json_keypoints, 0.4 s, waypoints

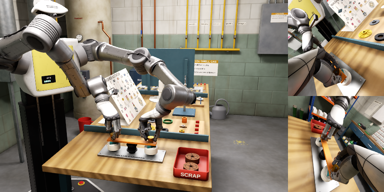R 523 56 870, 0 1 -100, 98 -19 0, 22, tips 15 31 134, 26 68 135, 7 70 135, -11 45 60. L 668 147 870, 0 -1 -100, 97 25 0, 22, tips 15 -32 134, 26 -71 135, 6 -70 135, -11 -45 60. Base. Camera 1366 -557 1324, -70 67 -26, 69 72 -1
{"right": {"points": [523.1, 55.7, 990.3, 502.7, 60.4, 870.3, 544.0, 52.3, 870.4], "thumb": [15.4, 31.1, 133.8], "index": [25.6, 68.5, 135.2], "middle": [7.0, 70.3, 135.2], "ring": [-10.6, 45.0, 60.4]}, "left": {"points": [668.0, 148.3, 990.4, 688.4, 152.6, 870.3, 647.5, 142.2, 870.4], "thumb": [15.5, -32.1, 134.4], "index": [25.9, -70.9, 134.6], "middle": [5.6, -69.9, 135.1], "ring": [-11.0, -45.0, 60.3]}, "base": [0.0, 0.0, 0.000]}

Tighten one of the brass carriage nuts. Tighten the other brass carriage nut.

{"right": {"points": [523.1, 57.2, 990.9, 503.1, 39.9, 870.9, 543.2, 73.9, 870.8], "thumb": [14.2, 24.8, 134.0], "index": [25.7, 74.9, 135.1], "middle": [7.0, 76.6, 135.1], "ring": [-10.6, 44.0, 64.4]}, "left": {"points": [666.8, 149.8, 990.9, 676.5, 172.4, 871.0, 656.2, 128.0, 870.9], "thumb": [15.6, -30.1, 133.8], "index": [26.0, -75.7, 134.6], "middle": [5.6, -76.5, 135.2], "ring": [-11.0, -44.9, 60.3]}, "base": [0.1, 0.0, 0.000]}
